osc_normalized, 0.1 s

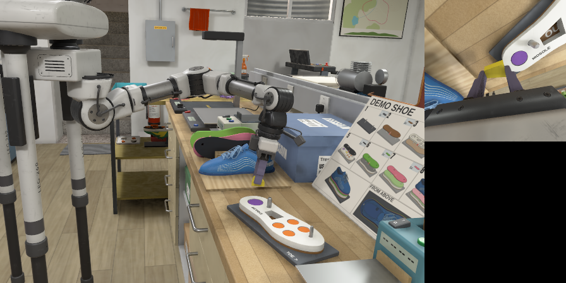R 735 -88 82, -17 1 -99, -4 -100 0, 41. Base. Camera 626 -1043 445, -2 96 -27, 100 4 4

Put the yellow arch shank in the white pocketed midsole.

[0.033, -0.129, 0.018, 0.002, 0.001, 0.130, 0.39, 0.000, 0.000, 0.000]
